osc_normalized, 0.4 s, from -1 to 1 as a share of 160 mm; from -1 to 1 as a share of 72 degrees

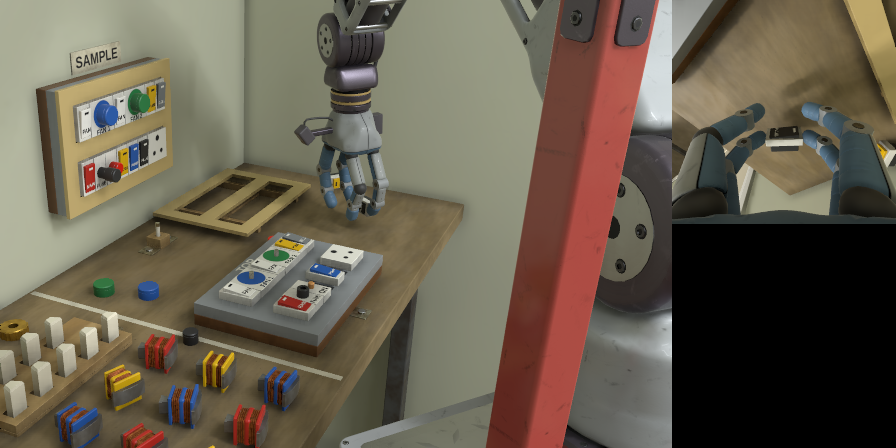R 908 -83 825, -3 -6 -100, 100 6 -3, 41, tips 18 -28 147, 18 28 147, -18 29 147, -18 -30 147. Base. Camera -35 469 1265, 80 -45 -40, -47 -88 5

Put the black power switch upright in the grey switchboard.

[-0.199, 0.075, 0.076, 0.272, 0.181, 0.047, 0.36, 0.000, 0.000, 0.000, 0.000, 0.000, 0.000, 0.000, -0.007, 0.003, 0.000, 0.006, 0.001, 0.000, 0.000, 0.000]
